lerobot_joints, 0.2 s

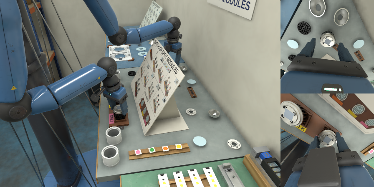R joints -47 -20 118 2 -89 -13, 254 -15 61, 8 14 -99, 87 -49 0, 57. L joints 28 18 82 0 -100 -158, 492 433 84, 0 0 -100, 76 -65 0, 74. Torso joints 761. Base. Camera 445 -697 605, -11 82 -56, 99 11 -4
{"right_j1.pos": -47.3, "right_j2.pos": -20.0, "right_j3.pos": 118.4, "right_j4.pos": 2.2, "right_j5.pos": -89.4, "right_j6.pos": -13.3, "right_grip.pos": 60, "left_j1.pos": 27.8, "left_j2.pos": 17.8, "left_j3.pos": 81.9, "left_j4.pos": 0.0, "left_j5.pos": -99.6, "left_j6.pos": -158.0, "left_grip.pos": 79, "t1.pos": 760.9, "forward.pos": 0.0, "left.pos": 0.0, "turn_left.pos": 0.0}

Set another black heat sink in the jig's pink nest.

{"right_j1.pos": -47.2, "right_j2.pos": -20.0, "right_j3.pos": 118.2, "right_j4.pos": 2.2, "right_j5.pos": -89.2, "right_j6.pos": -13.3, "right_grip.pos": 54, "left_j1.pos": 27.8, "left_j2.pos": 17.8, "left_j3.pos": 81.8, "left_j4.pos": 0.1, "left_j5.pos": -99.6, "left_j6.pos": -158.0, "left_grip.pos": 79, "t1.pos": 760.8, "forward.pos": 0.0, "left.pos": -0.1, "turn_left.pos": 0.0}
